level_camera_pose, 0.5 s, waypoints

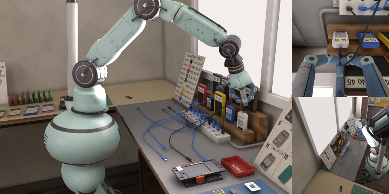R 392 353 1034, 32 94 10, 20 -17 97, 1, tips 0 -9 132, 4 5 133, -9 4 131. Base. Camera 515, -1 29 96, 100 4 0
R598588508532594510520483597001t500500500i500500500m500500500 B500500500

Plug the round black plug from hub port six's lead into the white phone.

R598590509532594510520483597000t500503498i495495496m503500498
